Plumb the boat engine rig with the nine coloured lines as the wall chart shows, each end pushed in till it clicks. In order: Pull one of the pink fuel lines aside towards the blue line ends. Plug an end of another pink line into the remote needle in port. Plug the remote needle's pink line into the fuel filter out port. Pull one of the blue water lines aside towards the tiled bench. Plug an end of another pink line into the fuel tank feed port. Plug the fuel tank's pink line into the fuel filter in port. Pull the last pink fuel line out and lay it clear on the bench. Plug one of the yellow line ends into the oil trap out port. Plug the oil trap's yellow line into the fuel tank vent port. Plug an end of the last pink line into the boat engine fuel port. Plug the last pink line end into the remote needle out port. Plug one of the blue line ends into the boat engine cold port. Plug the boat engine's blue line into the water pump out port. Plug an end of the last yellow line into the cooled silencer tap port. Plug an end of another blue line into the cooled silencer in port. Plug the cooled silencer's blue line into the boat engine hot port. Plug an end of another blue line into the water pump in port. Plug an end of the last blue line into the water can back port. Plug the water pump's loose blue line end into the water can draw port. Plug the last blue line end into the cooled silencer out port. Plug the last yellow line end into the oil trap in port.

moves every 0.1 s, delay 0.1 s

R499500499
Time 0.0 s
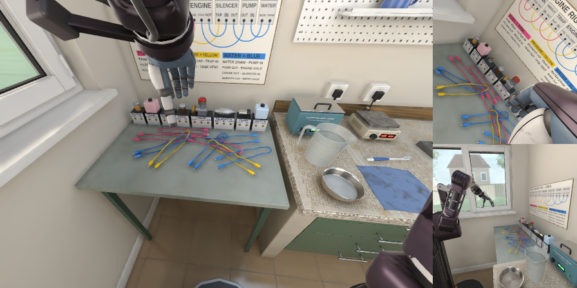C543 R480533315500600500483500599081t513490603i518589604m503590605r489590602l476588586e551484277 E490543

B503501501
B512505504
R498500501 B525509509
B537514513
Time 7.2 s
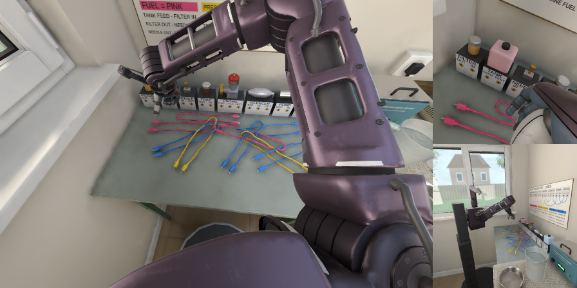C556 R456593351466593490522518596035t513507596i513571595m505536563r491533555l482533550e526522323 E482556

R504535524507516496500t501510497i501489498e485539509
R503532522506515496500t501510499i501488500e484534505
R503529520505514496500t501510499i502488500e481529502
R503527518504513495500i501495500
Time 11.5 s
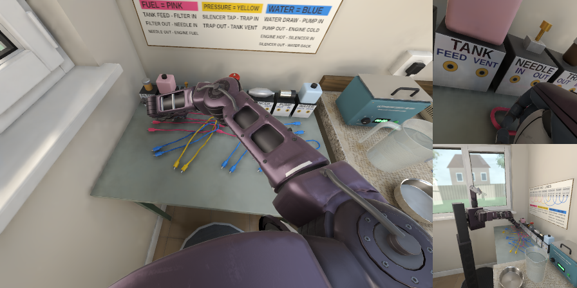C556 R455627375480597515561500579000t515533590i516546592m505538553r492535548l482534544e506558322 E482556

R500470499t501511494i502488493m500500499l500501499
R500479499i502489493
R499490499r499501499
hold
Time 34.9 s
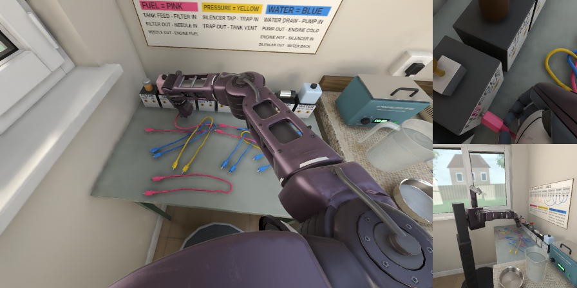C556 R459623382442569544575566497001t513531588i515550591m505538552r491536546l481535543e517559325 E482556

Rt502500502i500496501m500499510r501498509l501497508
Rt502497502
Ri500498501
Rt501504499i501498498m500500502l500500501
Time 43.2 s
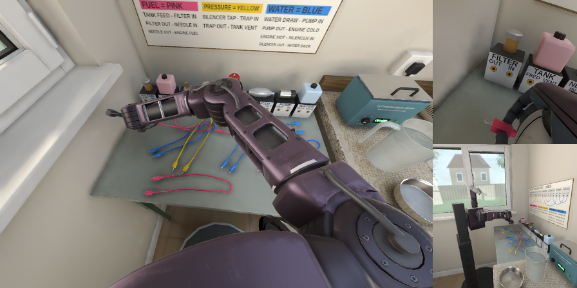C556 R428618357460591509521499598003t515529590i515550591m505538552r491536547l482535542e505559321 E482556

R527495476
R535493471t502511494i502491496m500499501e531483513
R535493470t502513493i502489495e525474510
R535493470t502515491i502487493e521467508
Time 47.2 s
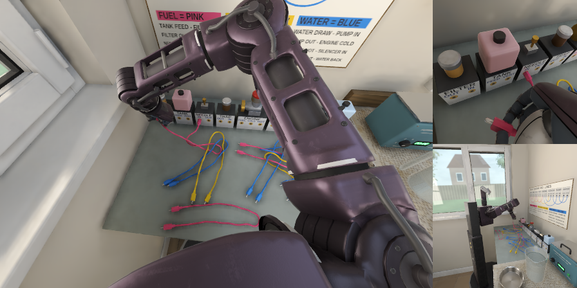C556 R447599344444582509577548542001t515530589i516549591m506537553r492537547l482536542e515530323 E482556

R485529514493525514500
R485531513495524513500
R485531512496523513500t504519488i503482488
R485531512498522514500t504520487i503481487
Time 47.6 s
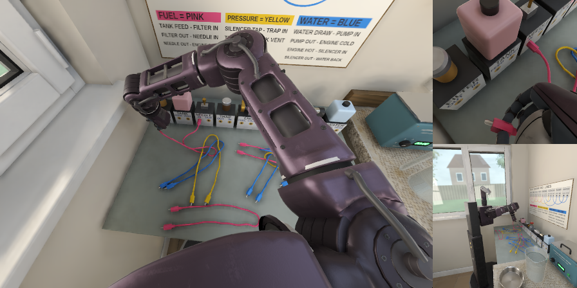C556 R441611351435572523576564512000t514530590i516549591m506537553r492537547l482536542e511542324 E482556

R485531512499522514500t505520486
R486529511500521513500
R491519507500514509500t504521486i504479485
hold
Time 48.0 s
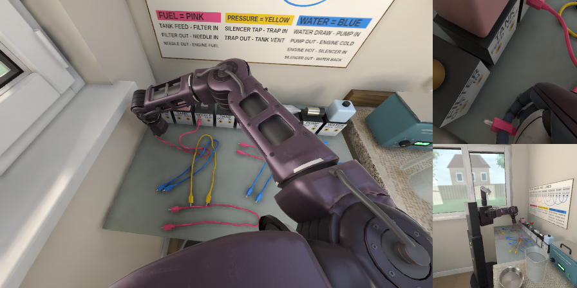C556 R435622356432562540564576492000t515530590i516549591m506537553r492537547l482536542e507552323 E482556

Rt503520488i504480487
Rt503516491i503484491m500501499r500500499
Rt502511494i502488494
Rt502511495i502489495
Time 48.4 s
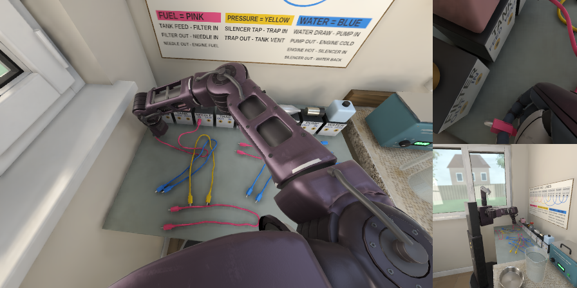C556 R435622356432561541564577491001t514530590i515549591m505538552r492537547l482536542e507552323 E482556

hold
Ri501489494
R500498499
hold
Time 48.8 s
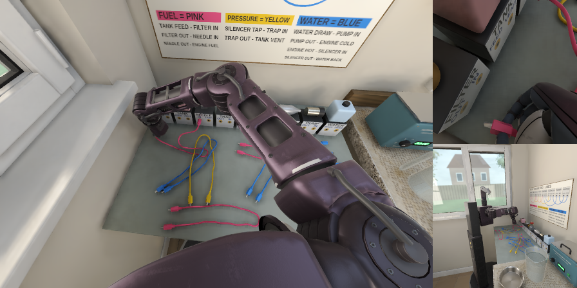C556 R435622356432561541564577491002t513529591i515549592m505538552r492537546l482535542e508552323 E482556

hold
hold
R501501503496504500500
R502502506492507500500
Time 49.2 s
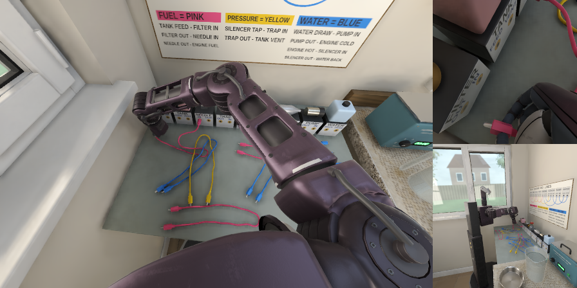C556 R436622357433562541563577489002t513529591i515549592m505538552r492537546l482535542e507553323 E482556

R502502505
R500501501497502501500
hold
hold
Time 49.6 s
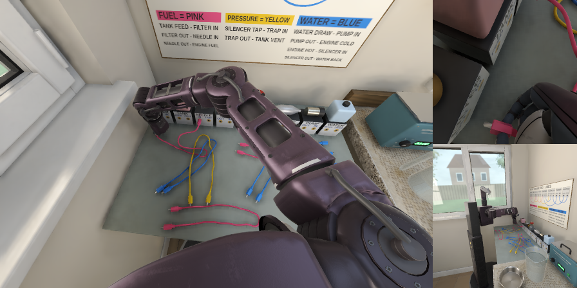C556 R436623358434564540562576481002t513529591i515549592m505538552r492537546l482535542e507554323 E482556

hold
R500500505
R501500511500501499500
R501500513
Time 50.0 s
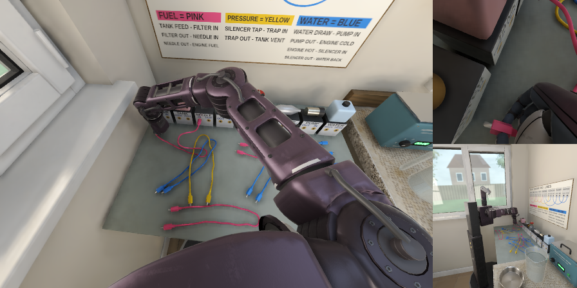C556 R436623360435564541562576481002t513529591i515549592m505538552r492537546l482535542e506555322 E482556

R501499511
R500499508
R499499506
R498499503500501500500
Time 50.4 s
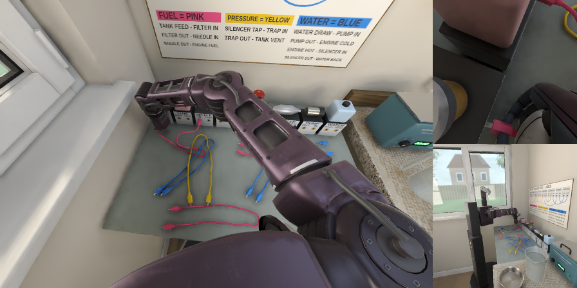C556 R436623364435564541563575480002t513529591i515549592m505538552r492537546l482535542e505556322 E482556

R499499502t503514493i502487493m500499501
Rt504516491i503485491
Rt504518489i503483489
R499498502t504519487i502481487
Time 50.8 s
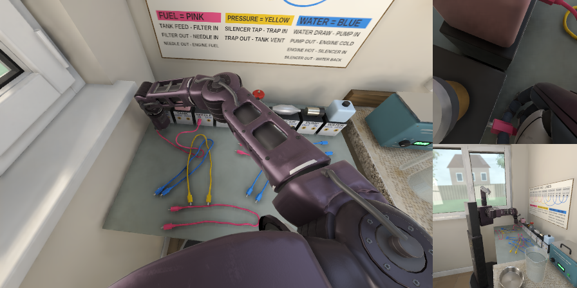C556 R436623364436565541562575480001t513530590i517549592m506538553r492537546l482535542e504557321 E482556

Rt505521486i504480486
Rt505522485i505479485
R499498502
R499498504499501501500
R498498506498502501500e496507497
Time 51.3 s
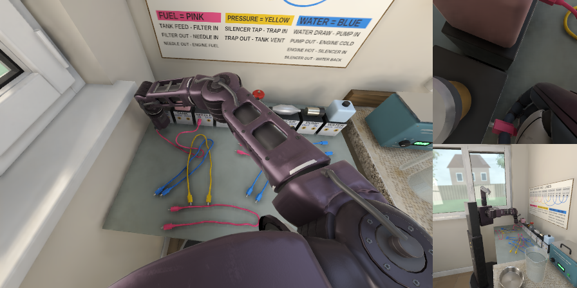C556 R436623365436565541562575479000t512531590i515550591m506537553r492537546l482535542e504557321 E482556

R498497508e494509497
R499498508499501500500e494508497
R500498510e495505497
R500499509502503499500e496504496
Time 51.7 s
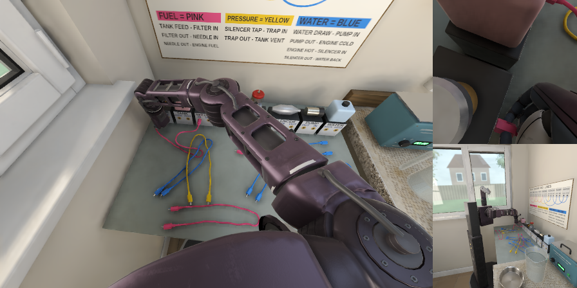C556 R436623366436565540562575476000t511532589i515550592m506537553r492537546l482535542e503559321 E482556

R500499506507507498500t507519488e498504498
R500498505510510497500e497504498
R500498505511511496500e494504496
R500498505510512496500e492505493
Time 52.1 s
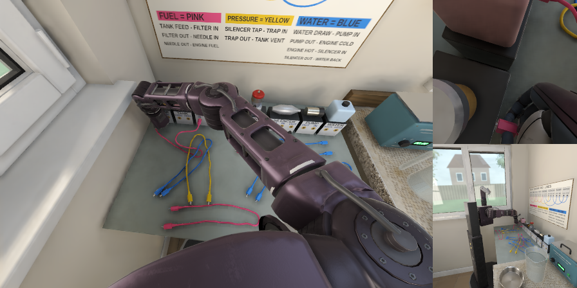C556 R436623367442563552561575476000t510533588i515551592m506537553r492537546l482535542e501562319 E482556

R500498503510512496500e490505492
R498498501509510497500
R496499500506505497500t512522485i506477482r500500501
R493501499498498499500t515524483i506477481 B500500500
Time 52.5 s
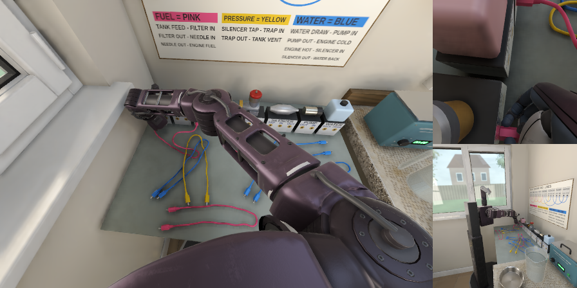C556 R435622368452559565560576475000t503530590i515548593m506537553r492537546l482535542e495564316 E482556

B500501500
R493501500498496500500t515526482i506477480 B500501501
R492501500
R493500501499498500500
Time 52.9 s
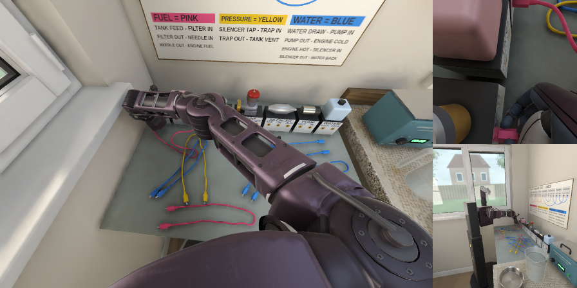C556 R433623369452560564560576475000t504529591i516547594m506537553r492537547l482535542e491564316 E482556

R493500501t512526482i505478481l500500501
R492500501500499500500t511518489i503485488m500500503r500499501
Rt509505496i500497495m500500506r500498505l500499503
R492500500500498501500t508499499i499504498m500501507l501498506
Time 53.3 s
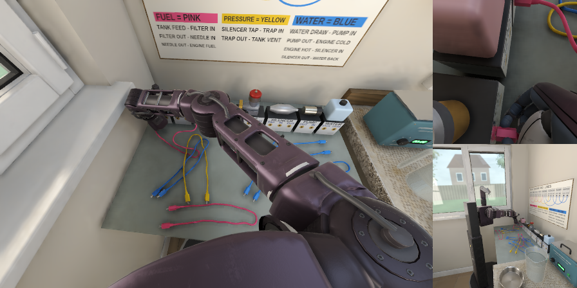C556 R435623369451560563561575475000t506529592i516547594m506537554r492536547l482535543e495564318 E482556

R491500499500496502500t508499499i499504498m500500505l501498506
R491501494500490504500t508500498i500503499m500500502r500500502l500499505
R491501490500485506500t505500499i500501499m500500501r500500502l500499503
R494501487499482507500t501500500m500500502r500500503l500500503
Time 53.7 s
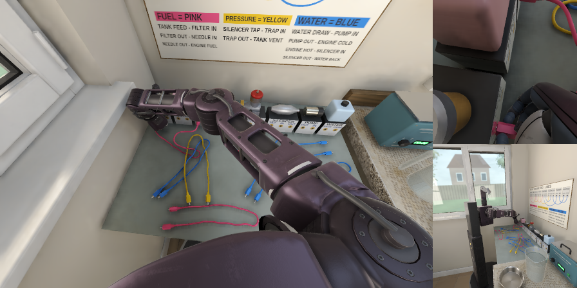C556 R436623367444559558561577480005t516528590i515553592m506537559r492534553l482533550e504563320 E482556

R494500487499484506500t498500501m499500503r500500503
Ri500497499m499500503r500500504l500501500
R497500495500497501500m500499503r500499503l500500499
Ri500497500
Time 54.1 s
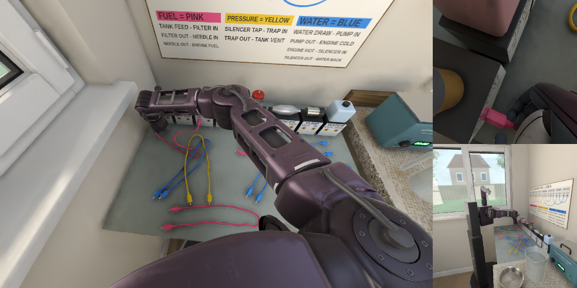C556 R434623363431556547558581490005t515528591i515553591m505537562r492534556l482533552e509564322 E482556

R499500498l500500499
R499499498i500499500r500500499
R501494495500499500500t500503498i500496498m500500499r500500498
R504488490t500500499i500499500m500501499
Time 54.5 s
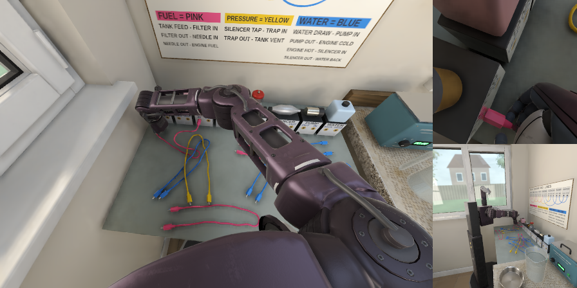C556 R434623363431556546558581490004t515528591i515552592m505536563r492533557l482533550e509564322 E482556

R511484484500499500500t500499500r500501499
R519483479500499500500t500499501
R528485476i500498499
R533489474
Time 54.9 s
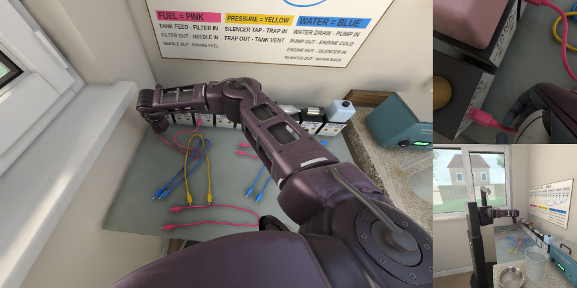C556 R439617356430555545558581491004t515528590i515552592m505537562r492534555l482533550e520559326 E482556

R535490474e537489507
R535491474e534480506
R525493481e522482503
hold
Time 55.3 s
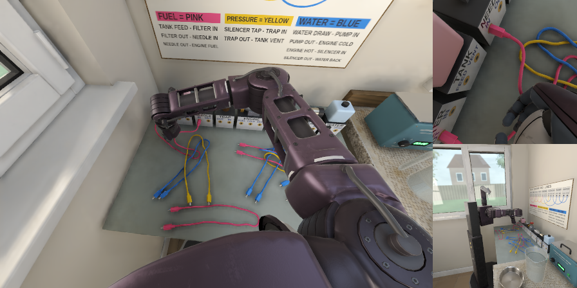C556 R453613346430555545558581491003t515528591i515551592m505537562r492534555l482533550e532553328 E482556

R501499497
hold
hold
B498501500
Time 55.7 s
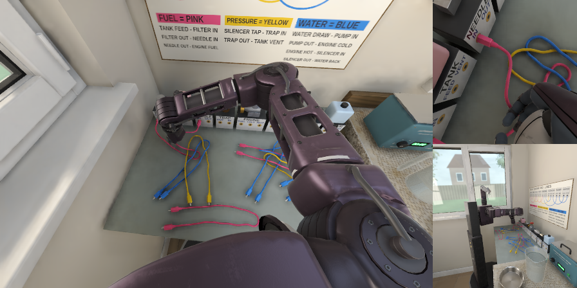C556 R454614345430556545558581490003t515528591i515551592m505537562r492534555l482533550e533554328 E482556

B491507500
B480516500
B469525499
B460532499
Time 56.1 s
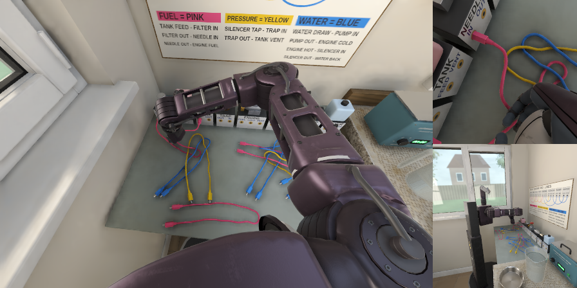C557 R454614344430556545558581490003t515528591i515551592m505537562r492534555l482533550e531554324 E482556

B454537500
B453538500
R500500500 B456535500
B462530500
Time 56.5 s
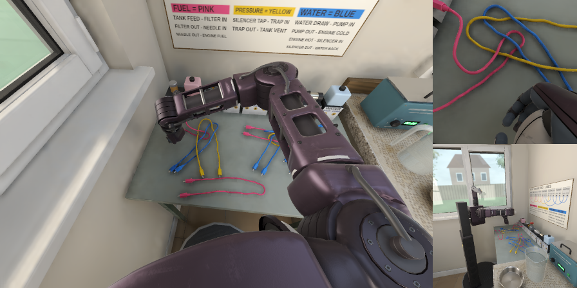C556 R454614345430556545558581491003t515528591i515551592m505537562r492534555l482533550e533554329 E482556

B471522500
B483514500
hold
hold
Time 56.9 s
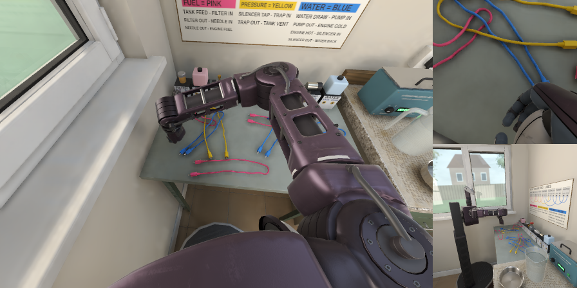C556 R454614346430556545558581491003t515528591i515551592m505537562r492534555l482533550e533555330 E482556

hold
hold
hold
hold
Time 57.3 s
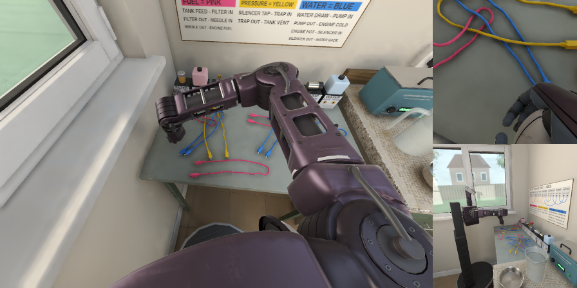C556 R454614345430556545558581490003t515528591i515551592m505537562r492534555l482533550e533554328 E482556

hold
hold
R518500511499493491500
R537500524497486482500e514476502
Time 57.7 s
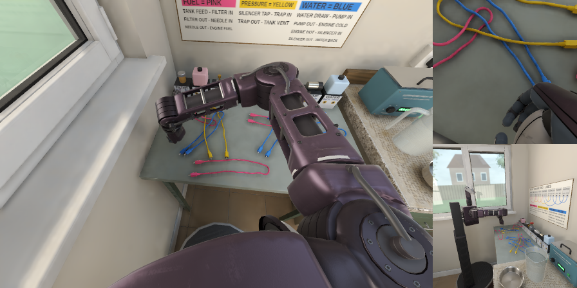C556 R455614345430556544559580491003t515528591i515551592m505537562r492534555l482533550e534554328 E482556

R548500531497483477500
R548499532498483476500e508468499
R547499530499483475500e503470498
R546498531500483475500e499475498
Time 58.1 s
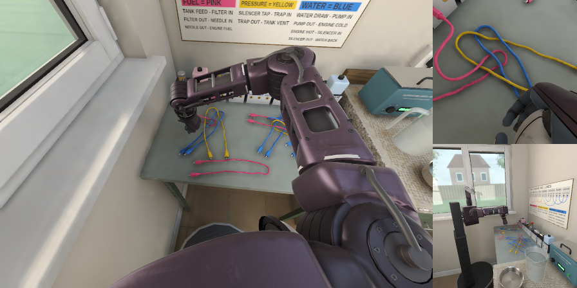C556 R474615357443577527581558505003t515528591i515551592m505537562r492534555l482533550e538541328 E482556

R544500528501484477500e500487499
R542502526502485478500e501493499
R537504524504486480500
R533507521504488482500
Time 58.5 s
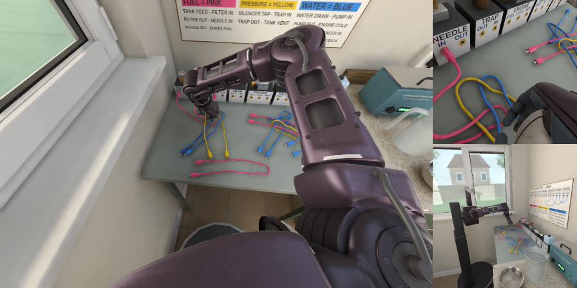C556 R490616367462590519591534522003t515528591i515551592m505537562r492534555l482533550e539538328 E482556

R529509518504489485500
R527511516504490486500
R526511516505491487500
R524511514505492488500
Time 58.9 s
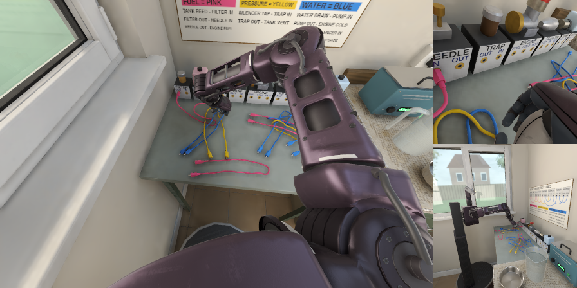C556 R504620376481596519591510539003t515528591i515551592m505537562r492534555l482533550e539540328 E482556

R515507509503495492500
hold
Re502503500
hold
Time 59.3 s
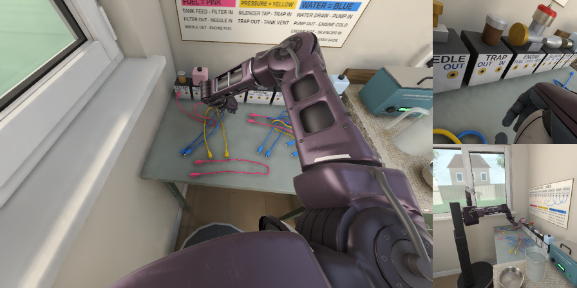C556 R510623380489597521589500545003t515528591i515551592m505537562r492534555l482533550e539542328 E482556

hold
R500499499
R498504502500497500500
R495513508501492500500
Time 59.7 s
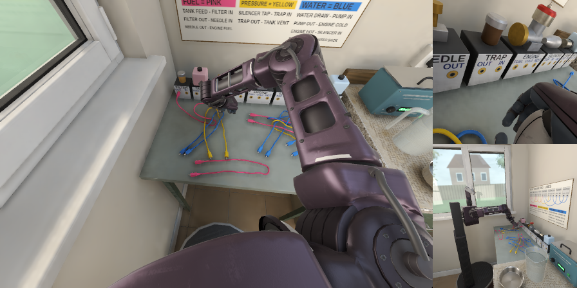C556 R510623380489597521589500546003t515528591i515551592m505537562r492534555l482533550e540543328 E482556

R494519510501490500500
R495520508500491500500e498519501
R497517504500495500500e501518501
R499514501
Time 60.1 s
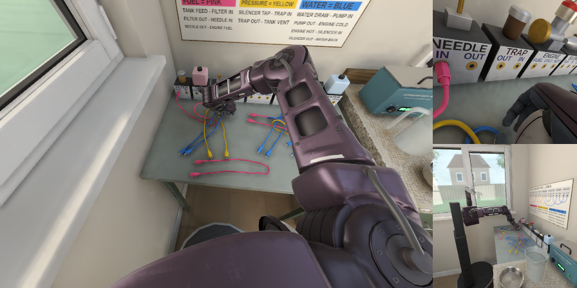C556 R508630383487597520583500556003t515528591i515551592m505537562r492534555l482533550e539548329 E482556

R499509500e502511499
R499504499
Ri500499500
Rt501506497i501494497m500500499r500500499l500500499
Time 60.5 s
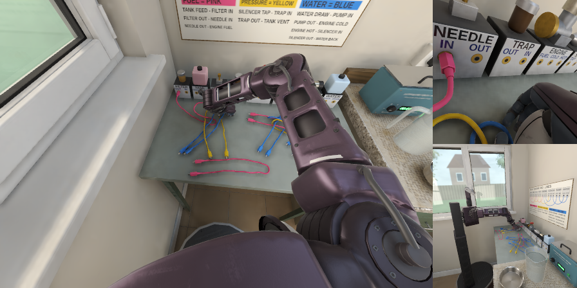C556 R508632384486597520583500556003t515528590i515551591m505537562r492534555l482533550e539551329 E482556

Rt501511495i502489495m500500497r500500497l501500498
Rt502515492i503487492
Rt503520488i504483488m500500497r500500498l501500498
Rm500500497r500500498l500500498
